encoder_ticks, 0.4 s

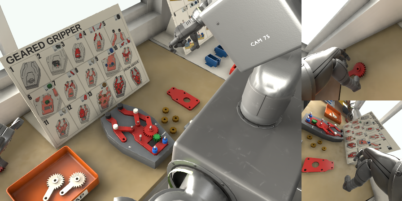R joints 127 101 -118 123 105 -68 -27, 380 -347 152, 0 0 -100, 65 76 0, 32, tips 13 9 92, 13 70 92, 5 36 62, -9 34 55, -18 33 50. L joints 99 47 -120 93 54 -55 85, 608 270 33, 0 -1 -100, -94 -34 0, 35, tips 13 -7 93, 12 -72 94, 5 -36 62, -8 -34 53, -19 -34 48. Torso joints 606. Base. Camera 25 334 701, 40 -56 -72, -80 -59 1
3496,3201,706,3452,3245,1280,1738,32,13,9,92,13,70,92,5,36,62,-9,34,55,-18,33,50,3169,2579,685,3110,2665,1418,3010,35,13,-7,93,12,-72,94,5,-36,62,-8,-34,53,-19,-34,48,606,0,0,2048

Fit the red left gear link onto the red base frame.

3499,3200,711,3451,3248,1274,1740,32,13,9,92,13,71,92,5,37,61,-9,34,55,-17,33,49,3156,2545,682,3091,2660,1351,3125,36,13,-7,93,12,-73,94,5,-37,63,-8,-34,56,-18,-34,49,603,0,0,2048
